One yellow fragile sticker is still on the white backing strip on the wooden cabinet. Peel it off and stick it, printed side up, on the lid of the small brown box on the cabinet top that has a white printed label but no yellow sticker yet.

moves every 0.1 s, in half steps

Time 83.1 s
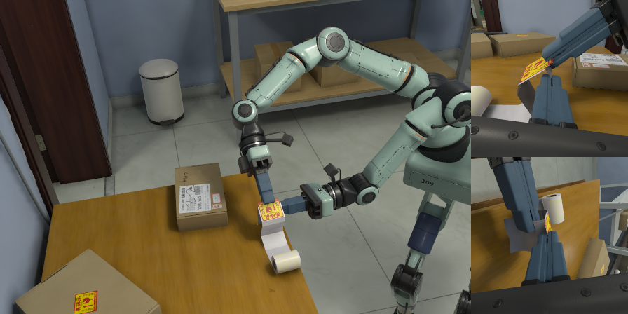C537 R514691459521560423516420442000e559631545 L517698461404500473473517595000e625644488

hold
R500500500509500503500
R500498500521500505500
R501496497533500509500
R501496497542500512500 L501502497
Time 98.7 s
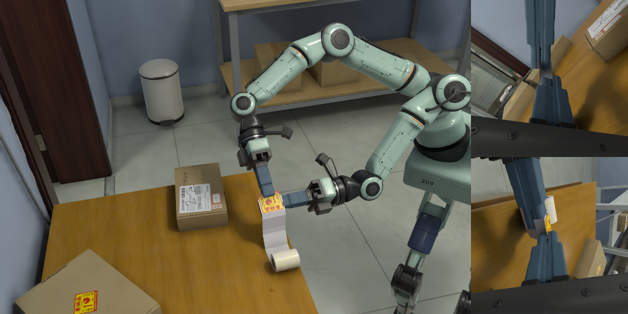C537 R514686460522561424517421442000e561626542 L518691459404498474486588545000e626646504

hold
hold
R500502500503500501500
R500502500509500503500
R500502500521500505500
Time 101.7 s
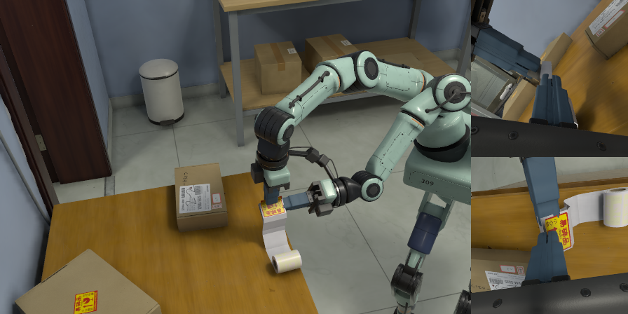C537 R514686457497599514528514405000e568628503 L519692458404498472485588545000e626646503

hold
hold
hold
hold
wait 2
R501504497
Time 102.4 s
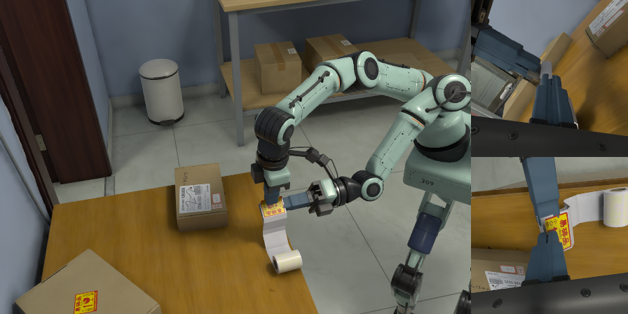C537 R515686456497599514528514405000e568628503 L519692458404499472486588545000e626646503

R499500503
R498496508 L496492508
R497496509 L497494507499502503500
R496496508489500498500 L498496504511502505500e500500500
R498498504481500494500 L498500501523502509500
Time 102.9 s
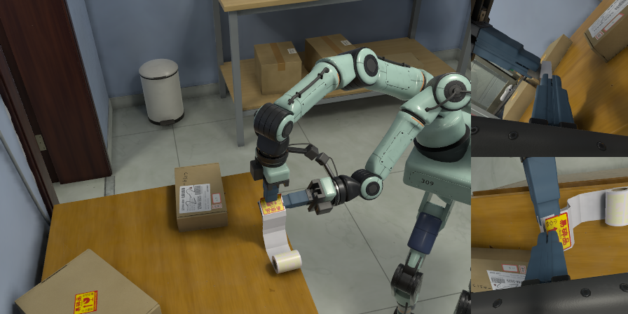C537 R514685458497599512528512405000e568627505 L518691459404498473485588546000e626646504

R499498503470500491500 L499502498534502511500
R499498503462500490500 L501502497540500512500
R501498502458500488500e489476576 L501502497540500512500
R501498502455500487500 L501502497541500511500
R500496500454500485500 L501502497542500512500
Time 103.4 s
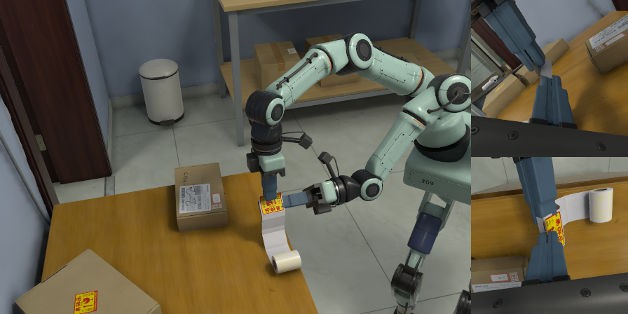C537 R514685458504599488527487405000e566622516 L518691459404498473480572566000e626644500

R500496500452500487500 L501502497542502512500
R500496500452500487500 L501502497542500512500
R500496500452500487500 L499502498542500512500
R500496500454500485500 L500500500542500512500
R500498500454500485500 L499502498542500512500
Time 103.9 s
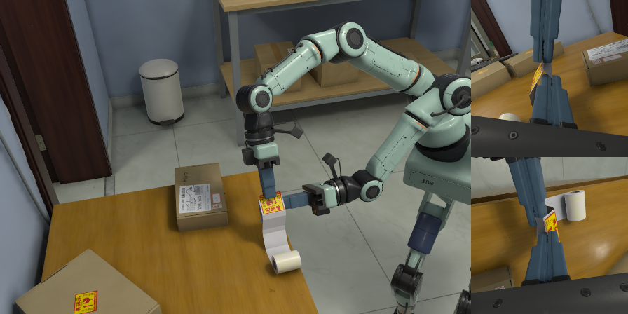C537 R514684458513589457525455414000e564621529 L518691459404498473476548584000e626642495

R500498500455500487500 L500500500542500512500e501496487
R501498502455500487500 L500500500542500512500e499500496
R499498503459500489500 L500500500537500511500
R499498503467500491500 L498500501530500509500e500502500
R498498501478500493500 L499500498519500506500
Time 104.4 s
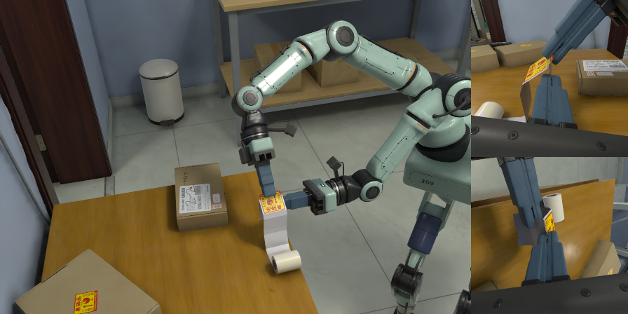C537 R514684458520571433520430431000e562624539 L518692459404498473473522594000e626641493

hold
L500498500504500502500
hold
hold
hold
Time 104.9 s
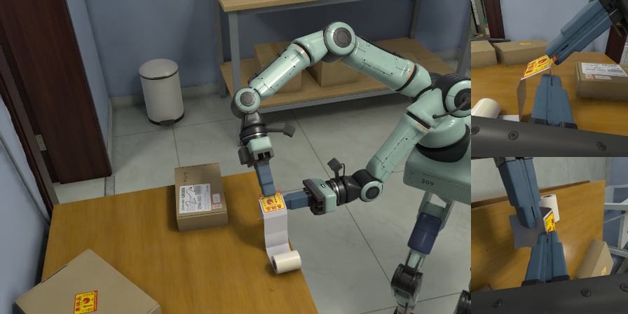C537 R514684458521568429519426435000e561625541 L518691459404498473473518595000e626641493

R501496494 L501496494
R504490488500498500500 L502490489500498500500
R504480478500496500500 L504480478500496500500
R506474469500494500500 L506474469500494500500
R509468463500494500500 L507468464500492500500
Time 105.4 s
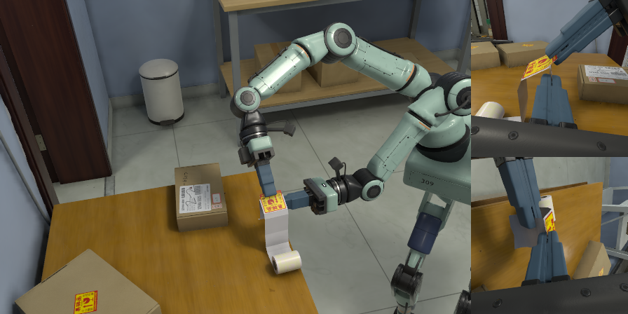C537 R514681455522568430520426435000e561625539 L519689456404498472472517594000e627639492

R509466460500492500500 L509466460500492500500
R508464458500492500500 L508464458500492500500
R508462458500492500500 L508464458500492500500
R508462458500492500500 L508466458500492500500
R507464461500494500500 L508466458500492500500
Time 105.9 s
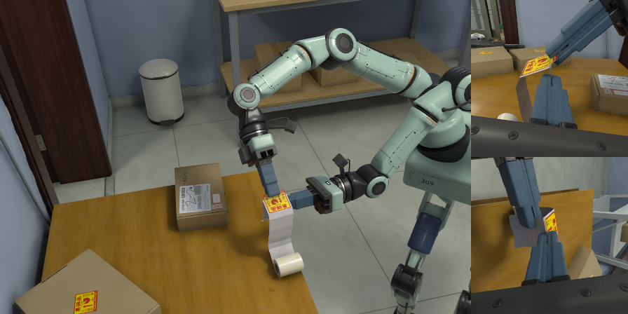C537 R516674447526568431523426436000e560627532 L520682448406498467467517593000e629635489

R507466464500494500500 L507468461500492500500
R505468465500494500500 L507470464500492500500
R506470467500494500500 L505472468
R506472469500494500500 L504474471500494500500
R505474475 L506478474
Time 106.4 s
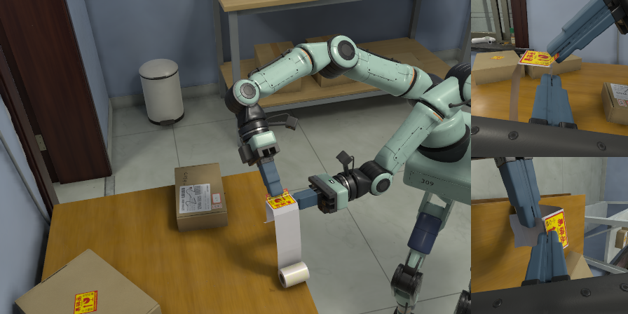C537 R517668440529568432526426437000e560629525 L522676441407498462463517591000e630631487

R504476478500496500500 L506480477500496500500
R504478481 L504484481500496500500
R503480483 L503486483
R503480486500498500500 L503488486502496499500
R502482489 L503490486
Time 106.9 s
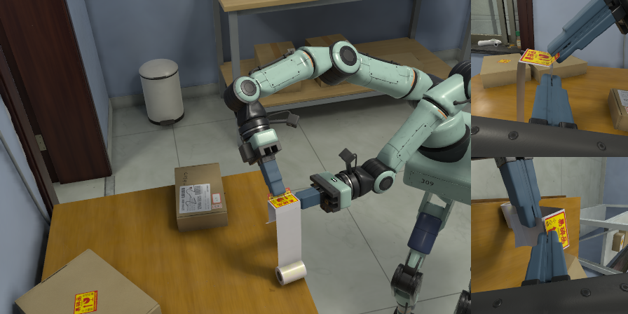C537 R518664436530568433528427438000e560631520 L522672437408498460460517590000e631629486

R502482489499496498500 L503492486502496499500
R502482489 L504496488
L502498492
hold
hold
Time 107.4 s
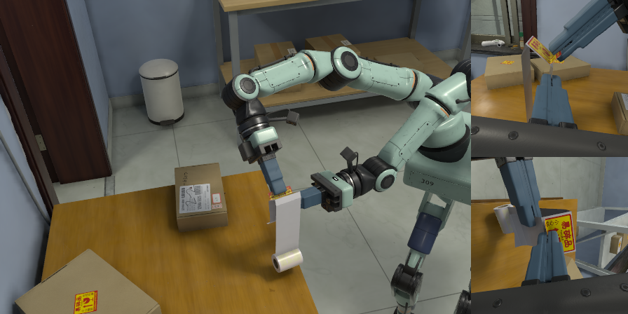C537 R518662435531568434528427438000e560633517 L523670435409498459459517590000e632628485

hold
hold
hold
hold
R500498500500500500500
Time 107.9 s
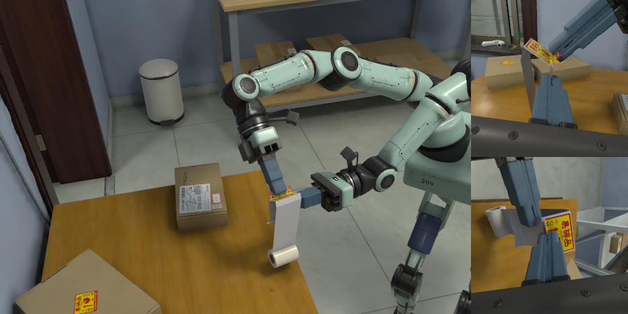C537 R518661435531568434528426438000e560633516 L523670435409498459459517590000e632628485

hold
R500498500
hold
hold
hold
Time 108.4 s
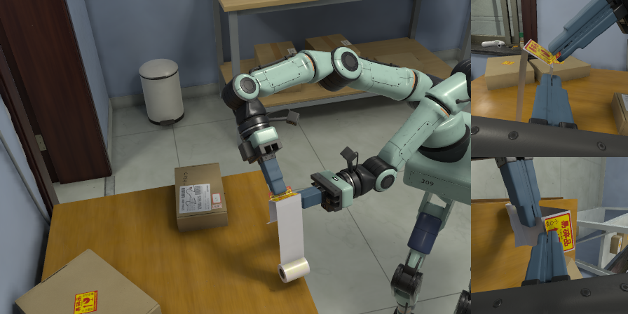C537 R518661434531568434529427438000e560633516 L523670435409498459459517590000e632628485

hold
hold
hold
hold
hold
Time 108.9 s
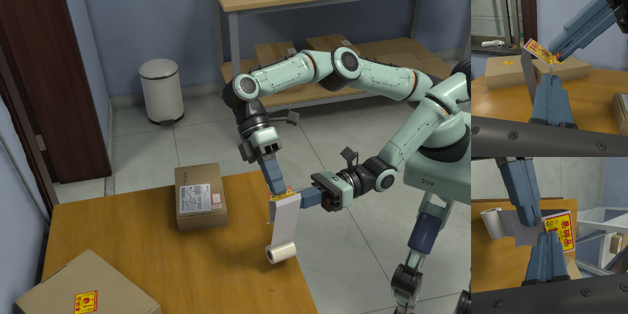C537 R518661434531568434529427438000e560633516 L523670435409497459459517590000e632628485

hold
R500500500
R500502500
hold
R498502501
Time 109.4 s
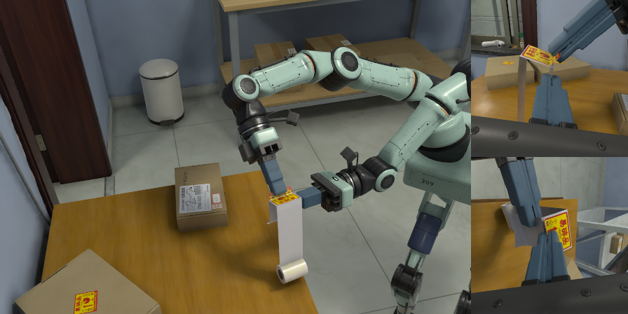C537 R518662434531568434529427438000e560633516 L523670435409498459459517590000e632628485

hold
hold
hold
hold
hold
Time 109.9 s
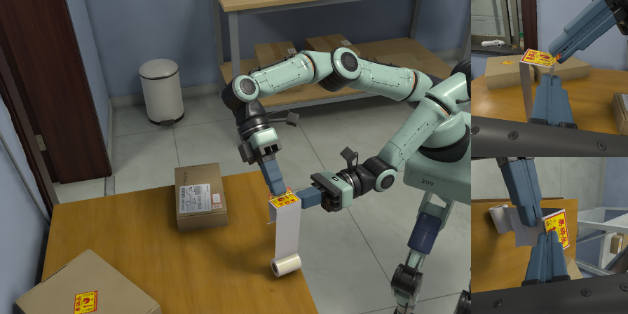C537 R518662434532568434529427438000e560633516 L523670435409498459459517590000e632628485

hold
hold
hold
hold
hold
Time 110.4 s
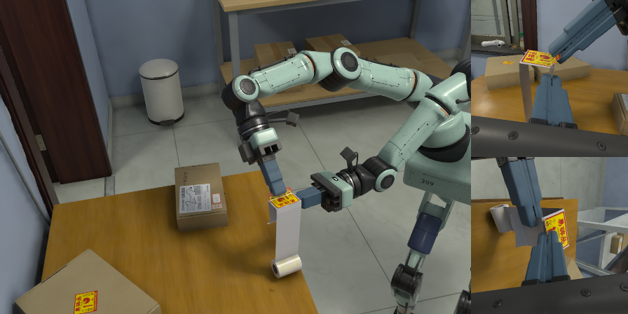C537 R518662434532568434529427438000e560633516 L523670435409498459459517590000e632628485

hold
hold
hold
hold
hold
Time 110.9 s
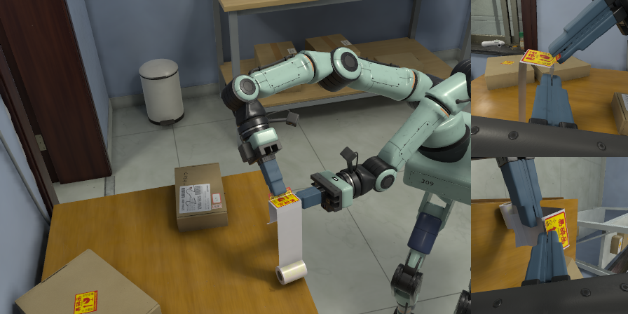C537 R518662434531568434529427438000e560633516 L523670435409498459459517590000e632628485

hold
hold
R500502500 L502510499
R500508500 L500514500
R500512500 L500518500
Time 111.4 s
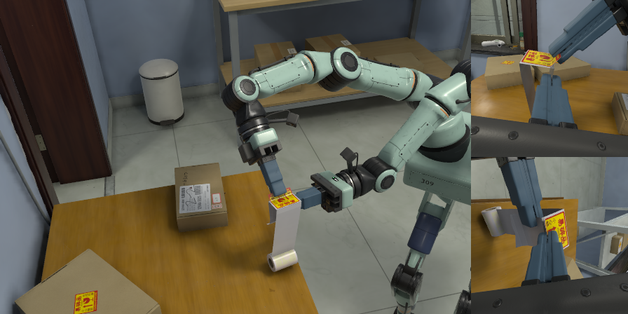C537 R518663434531568434529427438000e560633517 L523671435409498459459517590000e632629485

R500514500 L501518502
R502516499 L501518502
R502516499 L501516502
R502514499 L500512500
R500510500 L500508500
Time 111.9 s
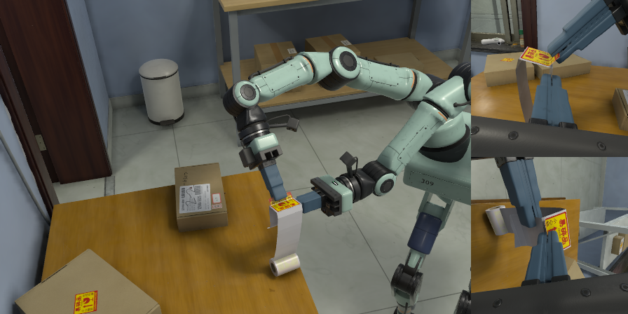C537 R518666434532568434528427438000e560633518 L523674435409498459459517590000e631630485

hold
hold
hold
hold
hold
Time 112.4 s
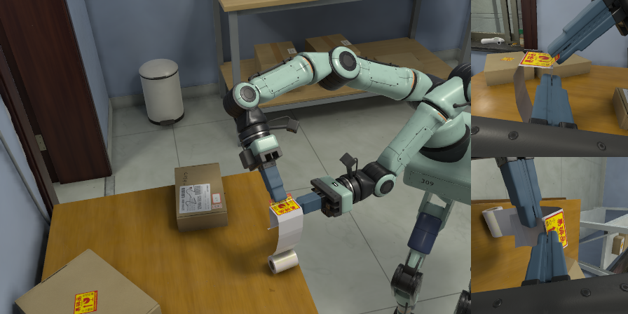C537 R518666434532568434528426438000e560633518 L523674435409498459459517590000e631630485

hold
hold
hold
hold
hold
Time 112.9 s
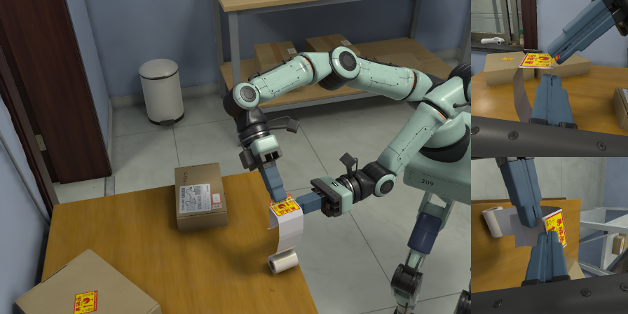C537 R518666434532568434528426438000e560633518 L523674435409498459459517590000e631630485

R501480494 L500504500
R504466492 L498506501e496506508
R503474493 L500504500
R503488498 L501506502
R502496499
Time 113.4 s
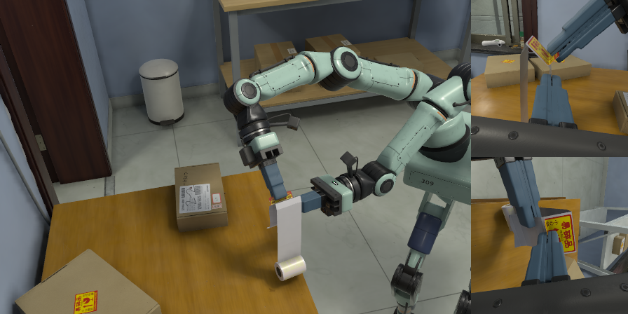C537 R519664434531569434529427438000e560632517 L523673435409497458458516589000e631630485

hold
hold
hold
hold
hold
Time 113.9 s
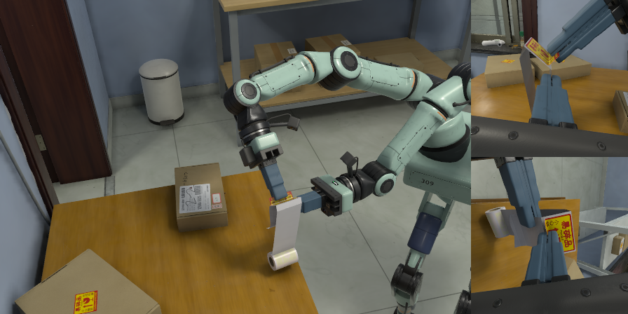C537 R519664434531568434529427438000e560632517 L523673435409497458459516589000e631630485

hold
hold
hold
hold
hold
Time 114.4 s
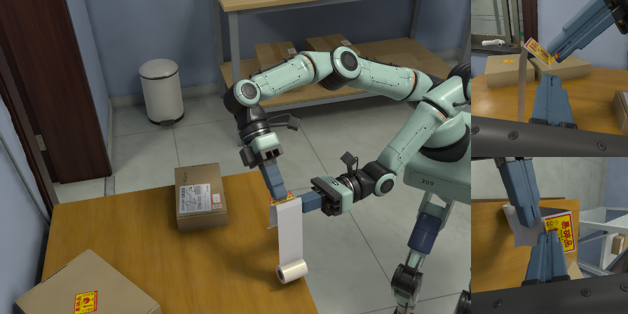C537 R519664434531568434529427438000e560632517 L523673435409497458458516589000e631630485

hold
hold
hold
hold
hold
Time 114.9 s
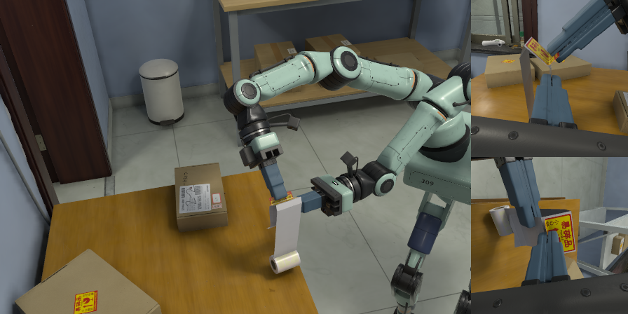C537 R519664434531568434529427438000e560632517 L523673435409497458458516589000e631630485

hold
hold
hold
hold
hold
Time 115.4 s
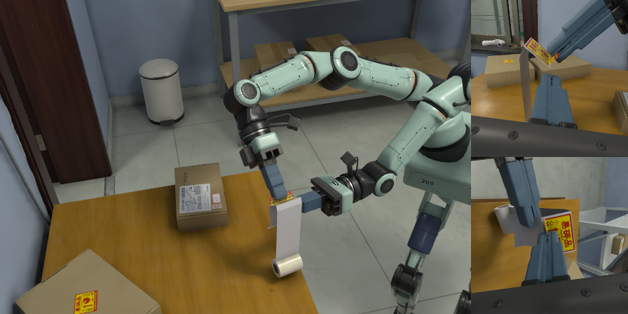C537 R519664434531568434529427438000e560632517 L523673435409497458458516589000e631630485

hold
hold
hold
hold
hold
